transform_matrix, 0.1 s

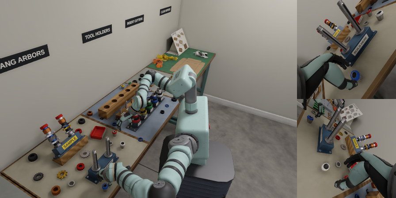R 448 -24 133, 0 -1 -100, 87 50 -1, 51, tips 13 7 105, 20 71 106, 5 71 105. L 438 332 70, 0 0 -100, -91 42 0, 43, tips 13 -11 105, 20 -67 105, 5 -67 105. Base. Camera 137 920 1002, 15 -82 -55, -97 -22 6
right matrix: -0.495 0.869 -0.003 0.448 0.869 0.495 -0.006 -0.024 -0.004 -0.006 -1.000 0.133; gripper: 0.051; thumb: 0.013 0.007 0.105; index: 0.020 0.071 0.106; middle: 0.005 0.071 0.105
left matrix: -0.421 -0.907 -0.001 0.438 -0.907 0.421 0.001 0.332 0.000 0.001 -1.000 0.070; gripper: 0.043; thumb: 0.013 -0.011 0.105; index: 0.020 -0.067 0.105; middle: 0.005 -0.067 0.105
base: 0.000 0.000 0.000

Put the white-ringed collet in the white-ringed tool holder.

right matrix: -0.541 0.841 0.000 0.450 0.841 0.541 0.000 0.011 0.000 0.000 -1.000 0.102; index: 0.020 0.071 0.105; middle: 0.005 0.070 0.105
